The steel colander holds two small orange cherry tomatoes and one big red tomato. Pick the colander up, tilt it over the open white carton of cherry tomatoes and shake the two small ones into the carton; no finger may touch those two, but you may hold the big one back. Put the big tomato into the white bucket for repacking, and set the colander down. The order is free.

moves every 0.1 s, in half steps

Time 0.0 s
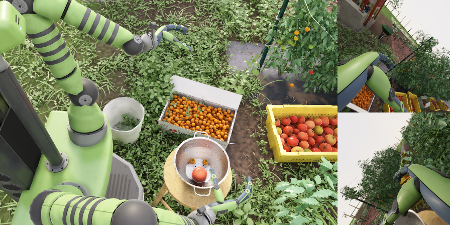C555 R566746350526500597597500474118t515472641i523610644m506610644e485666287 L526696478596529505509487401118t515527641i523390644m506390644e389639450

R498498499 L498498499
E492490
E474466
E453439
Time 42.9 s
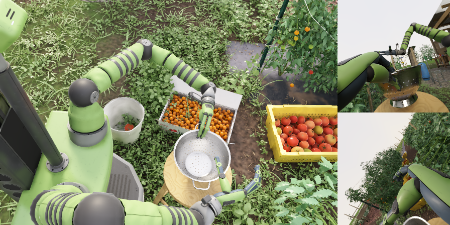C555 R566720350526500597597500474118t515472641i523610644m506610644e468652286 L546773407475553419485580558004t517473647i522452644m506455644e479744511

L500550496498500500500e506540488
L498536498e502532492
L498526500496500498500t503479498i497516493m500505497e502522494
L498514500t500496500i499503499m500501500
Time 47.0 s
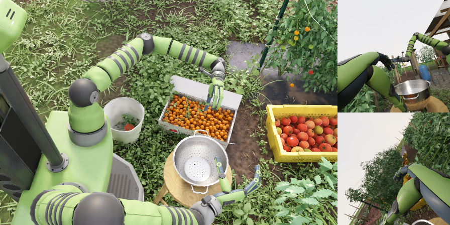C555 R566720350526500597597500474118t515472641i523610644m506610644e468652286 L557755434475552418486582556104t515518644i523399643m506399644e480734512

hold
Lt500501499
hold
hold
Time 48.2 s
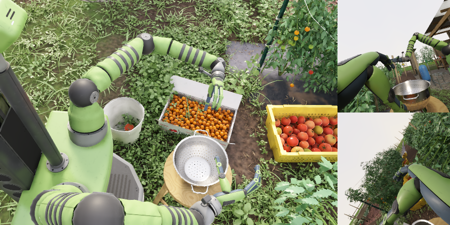C555 R566720350526500597597500474118t515472641i523610644m506610644e468652286 L557755434475552418486582556105t515519643i523399643m506399644e479734512

done
